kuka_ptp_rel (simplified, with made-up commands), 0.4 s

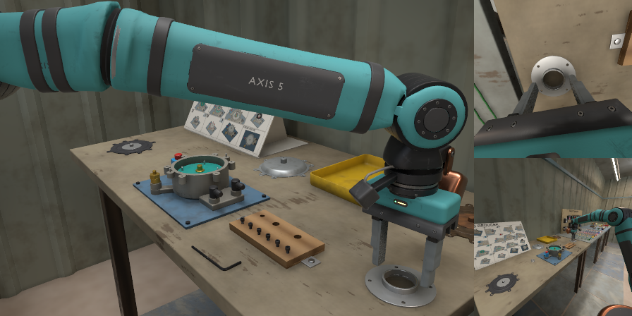R joints 42 28 77 -1 76 -41, 687 -575 34, 0 0 -100, 2 100 0, 62. Base. Camera 194 -791 383, 62 70 -34, 74 -68 -5

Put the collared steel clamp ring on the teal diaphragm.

PTP_REL {A1 -0.04, A2 0.12, A3 0.76, A4 0.00, A5 -0.89, A6 0.04}
